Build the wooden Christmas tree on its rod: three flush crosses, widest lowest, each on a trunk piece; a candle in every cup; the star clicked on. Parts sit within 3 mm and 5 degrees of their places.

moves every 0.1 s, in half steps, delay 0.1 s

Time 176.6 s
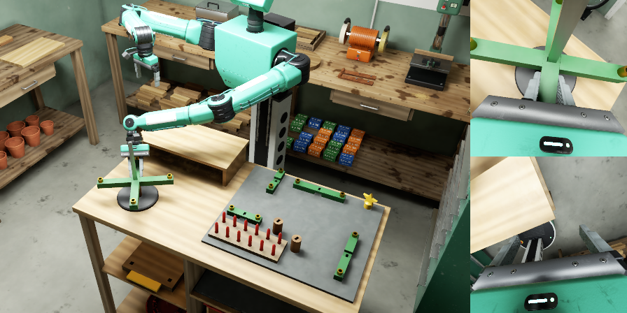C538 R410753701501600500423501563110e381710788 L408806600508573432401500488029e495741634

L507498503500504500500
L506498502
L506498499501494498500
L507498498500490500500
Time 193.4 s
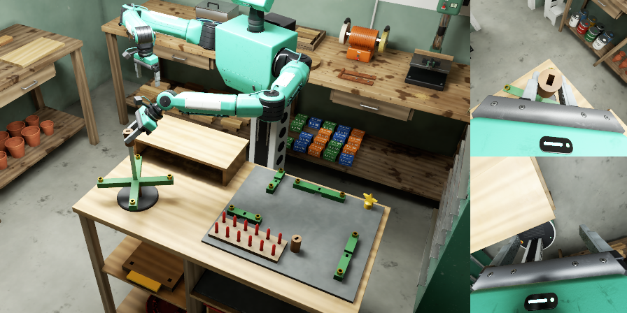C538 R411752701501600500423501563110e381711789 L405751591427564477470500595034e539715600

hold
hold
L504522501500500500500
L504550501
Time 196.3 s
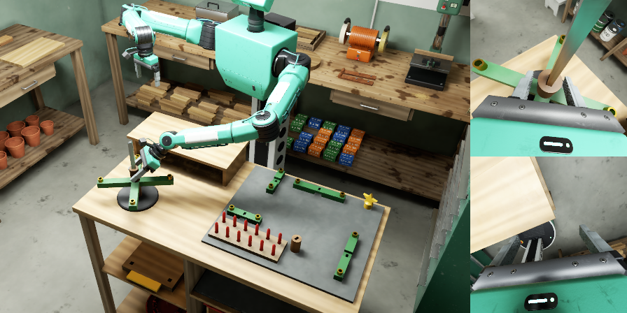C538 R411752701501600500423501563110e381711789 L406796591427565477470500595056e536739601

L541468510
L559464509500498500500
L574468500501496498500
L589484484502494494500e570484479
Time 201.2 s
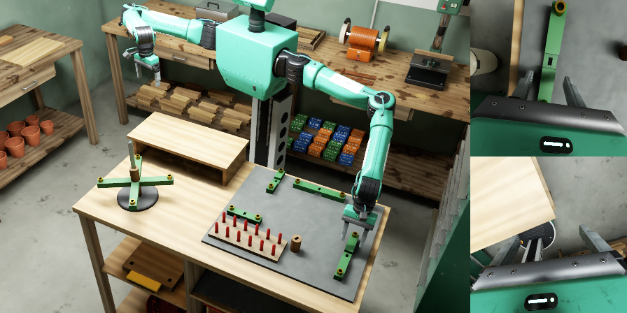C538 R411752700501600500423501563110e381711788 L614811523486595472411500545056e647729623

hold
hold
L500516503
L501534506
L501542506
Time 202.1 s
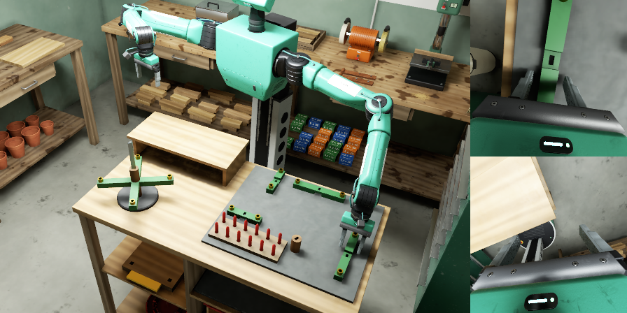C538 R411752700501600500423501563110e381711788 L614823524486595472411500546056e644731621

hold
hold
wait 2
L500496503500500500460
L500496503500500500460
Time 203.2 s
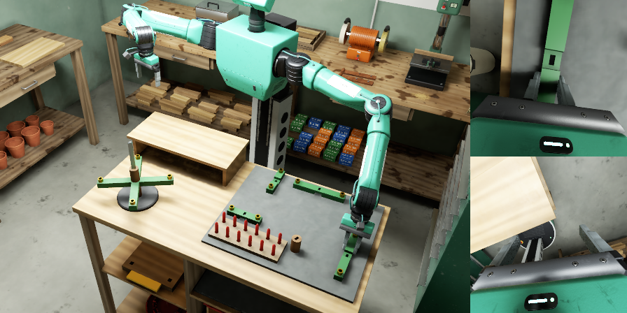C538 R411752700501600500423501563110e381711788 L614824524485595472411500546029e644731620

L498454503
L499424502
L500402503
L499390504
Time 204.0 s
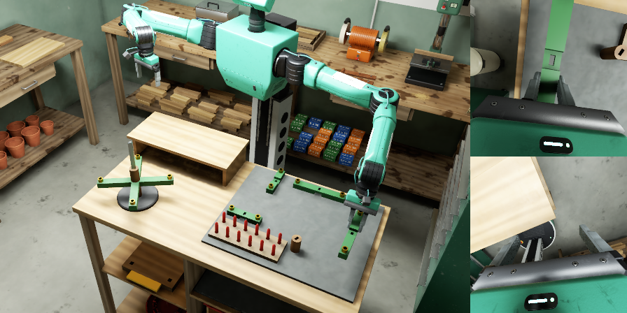C538 R411752700501600500423501563110e381711788 L613789525486595472411500546029e651727628

L443408523500508500500
L425422532500510500500
L414440537500512500500
L405458539500514500500
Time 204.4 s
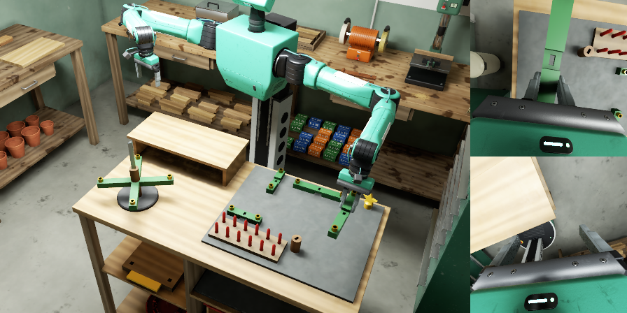C538 R411752700501600500423501563110e381711788 L600771530484595473414500552029e650726627

L399470542500514500500
L398476544500514503500
L398480544500514503500
L397482543500516500500
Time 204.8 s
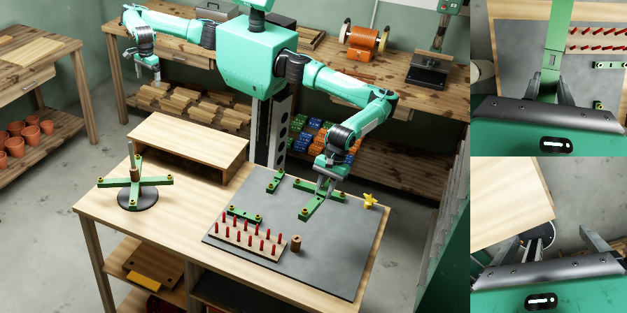C538 R411752700501600500423501563110e381711788 L575765539481595475421500561029e646726622

Re501500496 L397482543500516500500e463490466
L398480544500514500500
L398476544499514502500
L397482546502516501500
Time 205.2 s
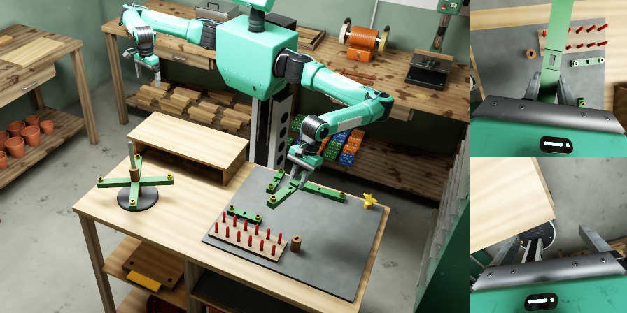C538 R411752700501600500423501563110e381711788 L555761547479595477427500569029e638724615

L398482544502514501500
L399480542499514502500
L399480542499514502500
L398480544500516500500e432484461
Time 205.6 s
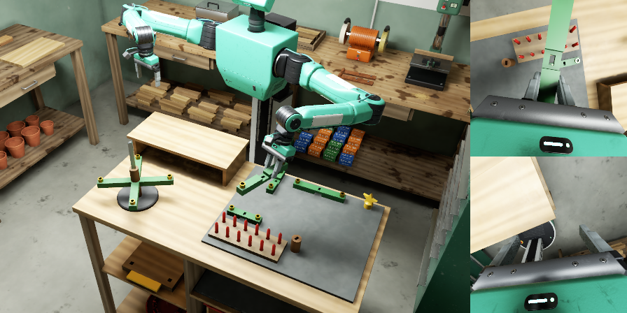C538 R411752700501600500423501563110e381711788 L530758557476595480437500577029e626723607

L398480544500516500500
L398480544499514502500
L401482544499514502500
L399480542500516500500
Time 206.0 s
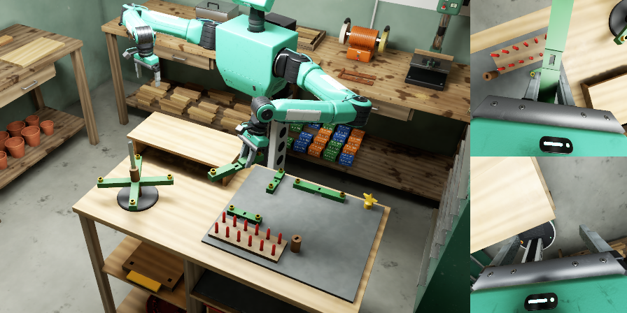C538 R411752701501600500423501563110e381711789 L510754565474595483444500583029e610720599

L399480542500514500500e413480474
L399482542499514502500
L401480544499514502500
L401480544502514501500
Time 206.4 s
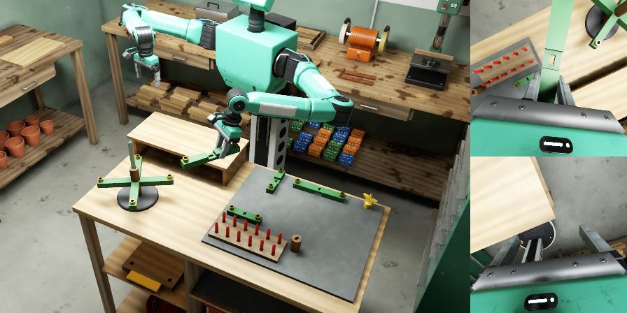C538 R411752701501600500423501563110e381711789 L488751574473595486454500589029e591716594

L400480545502516501500
L399482542499516502500
L401482541499514502500
L401480544499514502500e401482508
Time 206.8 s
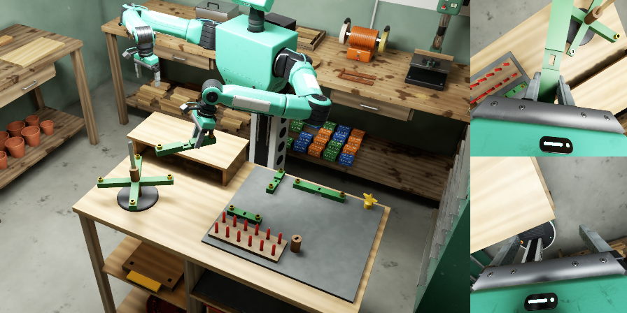C538 R411752701501600500423501563110e381710789 L463747584471595490466500594029e570713593

L401480544499514502500
L402480542499514502500
L402480542499514502500
L402480542499514502500
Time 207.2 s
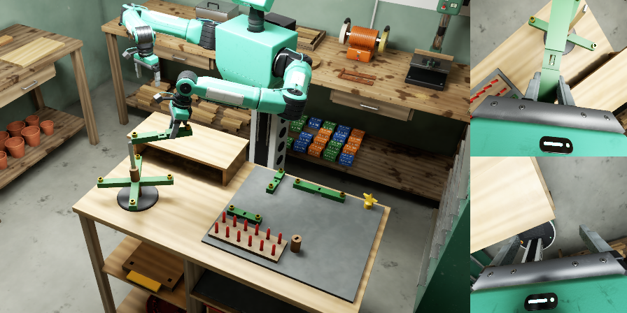C538 R411752701501600500423501563110e381710789 L440743593470595493476500597029e548710597

L402480542499514502500
L410490538500514503500
L423510533500512503500
L450530521499508502500
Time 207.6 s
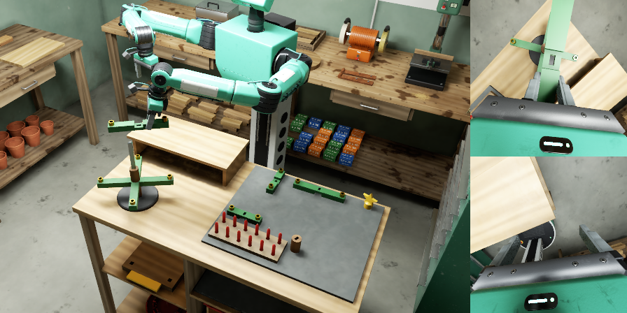C538 R411753701501600500423501563110e381710789 L420742601470595496486499599029e528709605

L481540508
L501534498
L507516498
hold
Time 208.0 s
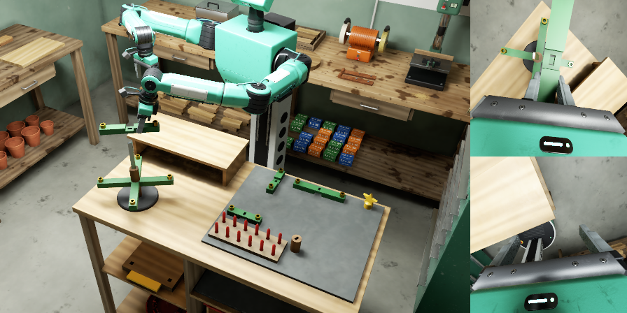C538 R411752701501600500423501563110e381710789 L417749602469595496488500599029e526712606

hold
hold
hold
L506498499
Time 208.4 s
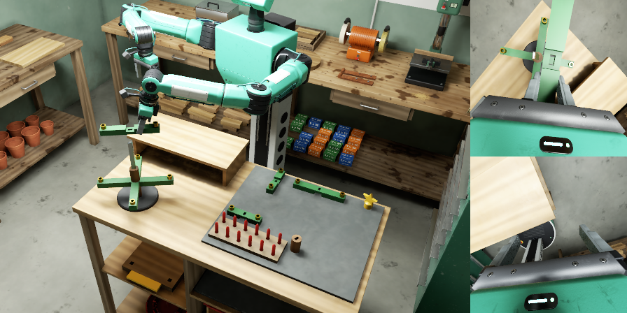C538 R411753701501600500423501563110e381710789 L417749602469595496488500599029e526712606

L508498499
L510498498
hold
hold
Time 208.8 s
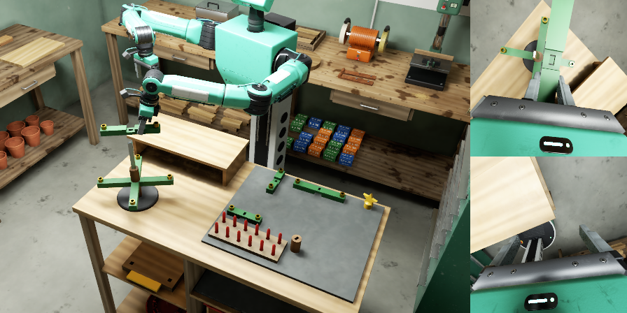C538 R411752701501600500423501563110e381710789 L418749602469595496488500599029e527713606

hold
L502500478
L501506457500500503500
L503516458
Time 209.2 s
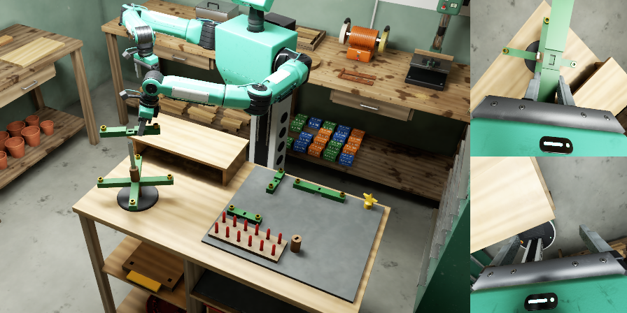C538 R411752701501600500423501563110e381710789 L417751596469595497488499599029e527713606

L503522471
L503522487
L503520500
L504512501
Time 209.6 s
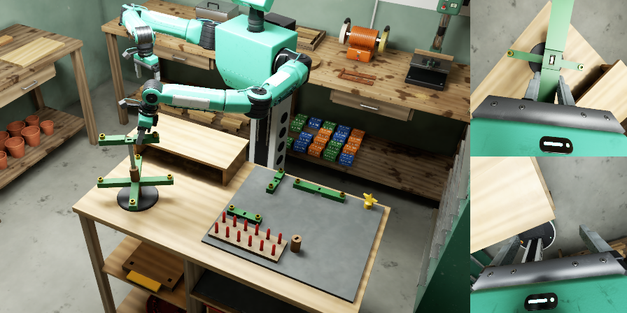C538 R411753701501600500423501563110e381710789 L417756593468595496488500599029e527716605

L504502501
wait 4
L503496502
hold
hold
hold
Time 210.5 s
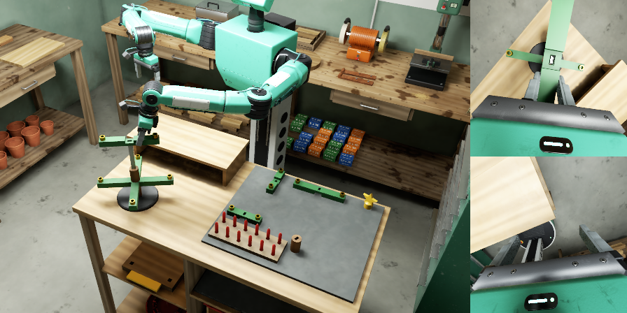C538 R411752701501600500423501563110e381710789 L417756594469595496488500599029e527717605

L504520501
L504544501
L504560501
L503562502
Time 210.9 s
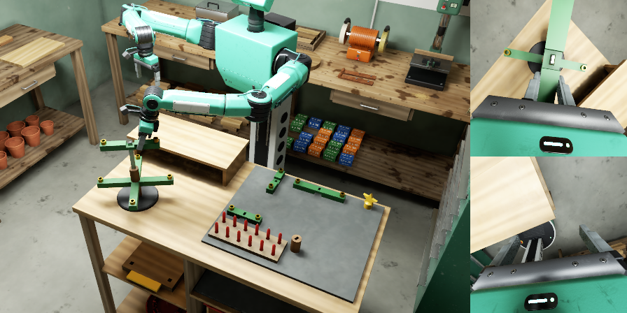C538 R411752701501600500423501563110e381710789 L417767594469595496488500599029e527721604

L503564502
L503564502
L503556502
L503544502
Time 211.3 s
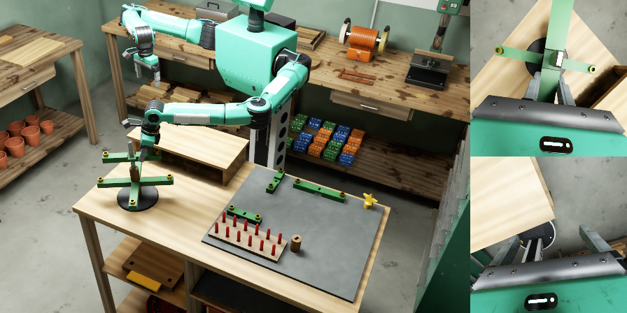C538 R411752701501600500423501563110e381710789 L417779594469595496488500599029e528728604

L503530502
L503522502
L503520502
L503518502
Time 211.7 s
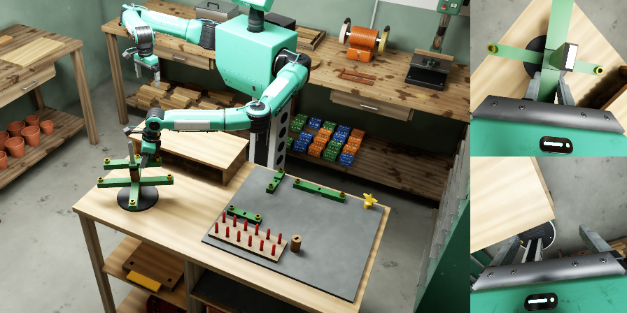C538 R411752701501600500423501563110e381710789 L417785594469595496487500599029e528731604

L503510502
hold
hold
L503500502500500500523
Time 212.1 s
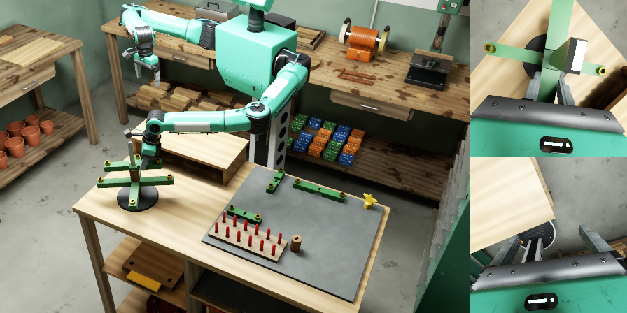C538 R411752701501600500423501563110e381710789 L417787594468595496487500599031e528732604

hold
hold
hold
L508484499
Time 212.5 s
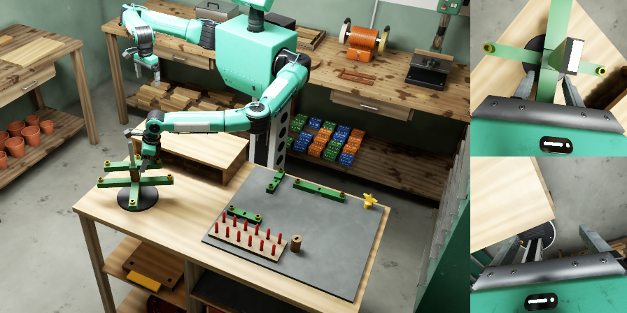C538 R411752701501600500423501563110e381710789 L417787594469595496488500599052e528732604

L517462501
L520440503
L522430502
L537442502
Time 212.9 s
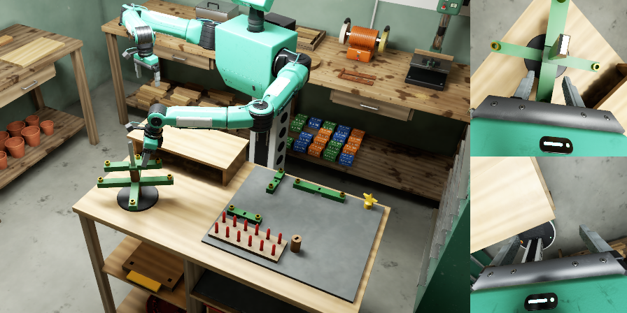C538 R411752701501600500423501563110e381710789 L421774594468595496487500599052e531727602

L562466503502504501500
L586492502503508500500e575494470
L601508502501510498500
L608516502500510500500
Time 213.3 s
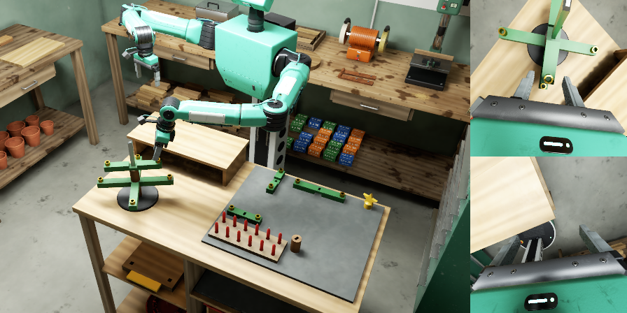C538 R411752701501600500423501563110e381710789 L437773595468595498492500600052e548725596

L612520505500510500500
L610522503501510498500
L609522505501510498500
L607520504500508500500
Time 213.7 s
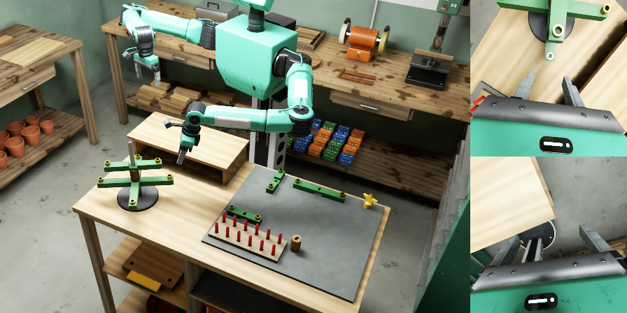C538 R411752701501600500423501563110e381710789 L460777595468595500499500600052e571728592

L608520502500508500500
L610520503501510498500
L609520505501510498500
L609520505501510498500
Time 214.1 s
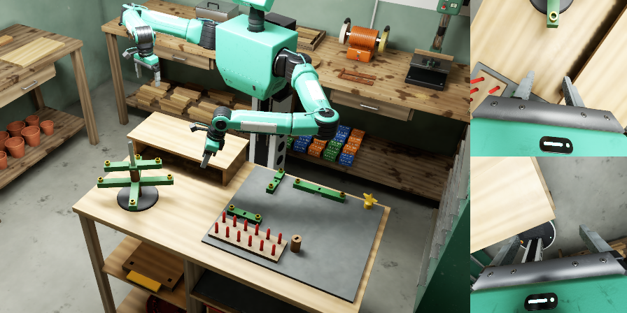C538 R411752701501600500423501563110e381710789 L486782596468595502507500600052e594730594

L607522504501510498500
L607520504500510500500
L609520505500510500500
L607520504500510500500
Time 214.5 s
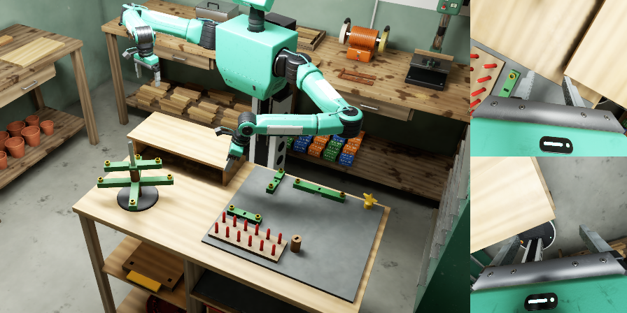C538 R411752701501600500423501563110e381710789 L507786597468595504513500599052e617731602

L606520505501508498500
L606518505501508498500
L607520504500510500500
L606520503500510500500
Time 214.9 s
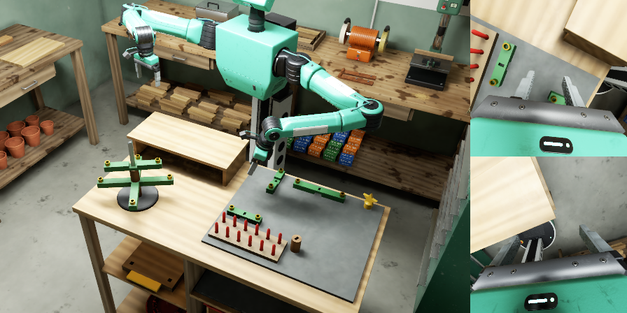C538 R411752701501600500423501563110e381710789 L530791597469595506520500598052e638730614

L606520505500510500500
L606518505500510500500
L606518505501508498500e563484568
L606520503500508497500e556486571
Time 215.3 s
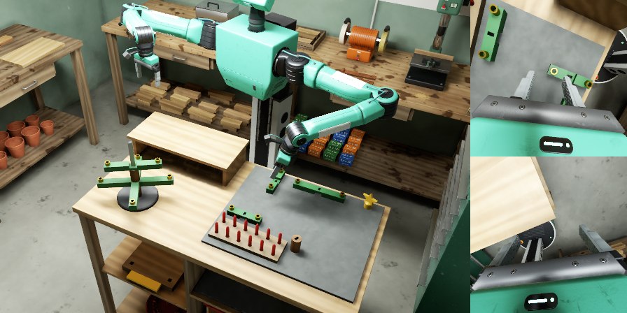C538 R411752701501600500423501563110e381711788 L556796598470595509528500596052e653726630

L606520503498510499500e549486570
L606518505500510500500e545486572
L606518505500508500500e537486568
L606520505500508500500e533486567
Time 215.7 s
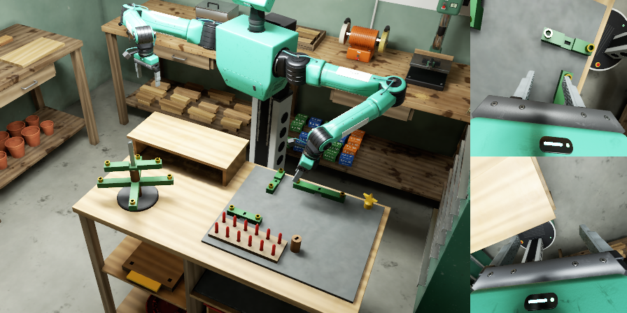C538 R411752701501600500423501563110e381711788 L576800599470595511534500594052e664723647

L606520503500510500500e527486560
L603520503500510497500e523486554
L602518504498508499500e517490549
L580526505500506500500
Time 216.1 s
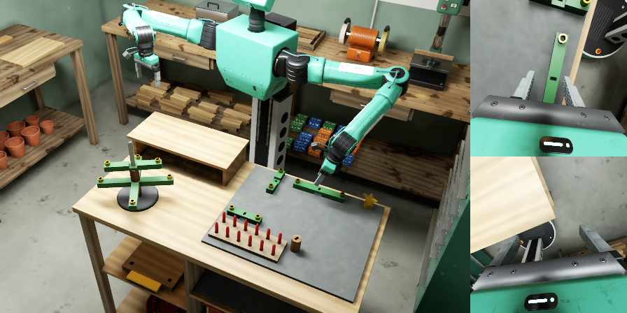C538 R411752701501600500423501563110e381711788 L599805599471595513540500591052e669720660

L546536503
L517532501500502497500
hold
hold
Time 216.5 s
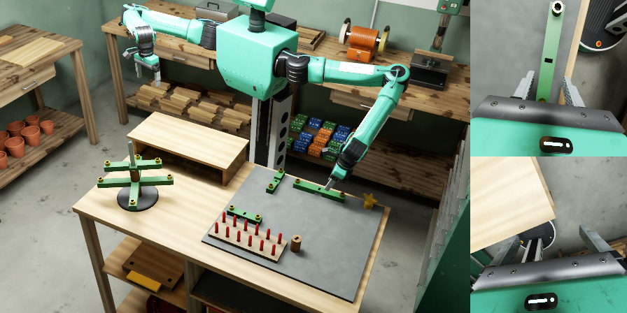C538 R411752700501600500423501563110e381711788 L605811599472595514542499591052e669719661

L500498503
L502498504
hold
hold
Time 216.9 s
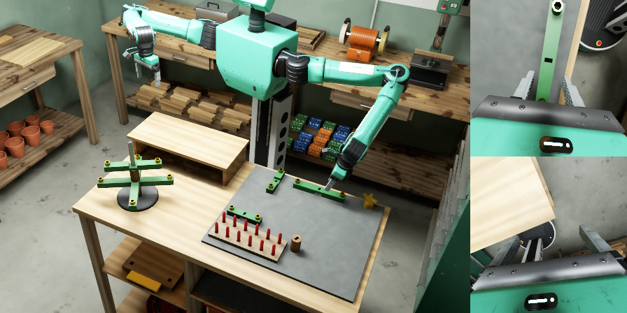C538 R411752701501600500423501563110e381711788 L605811599472595514542500591052e670719661

L496498502
hold
hold
hold
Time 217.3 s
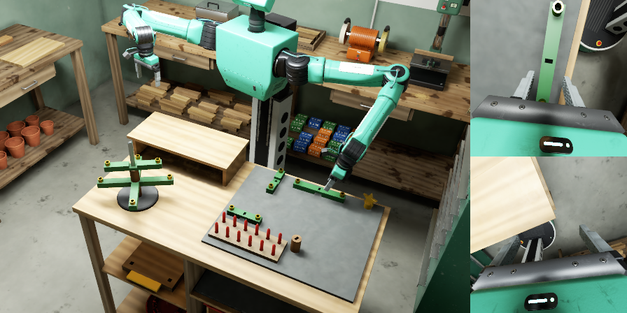C538 R411752700501600500423501563110e381711788 L605811599472595514542500591052e669719661

L502516501
L503536500
L501544498
L501540498
